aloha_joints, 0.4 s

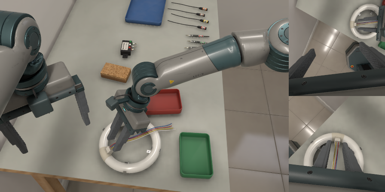R joints 96 -4 -110 69 -67 50 -22, 641 227 78, 1 42 -91, 100 -4 0, 33. L joints 121 51 -106 93 109 -98 40, 602 367 314, 0 0 -100, 0 -100 0, 128. Torso joints 657. Camera 254 350 818, 53 -31 -79, -50 -87 1
[2.117, 0.898, -1.843, 1.619, 1.910, -1.716, 0.702, 1.00, 1.678, -0.072, -1.923, 1.210, -1.169, 0.866, -0.383, 0.26, 0.657]

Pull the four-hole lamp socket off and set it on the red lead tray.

[2.117, 0.898, -1.843, 1.620, 1.910, -1.716, 0.703, 1.00, 1.630, -0.111, -1.936, 1.153, -1.188, 0.846, -0.396, 0.26, 0.657]
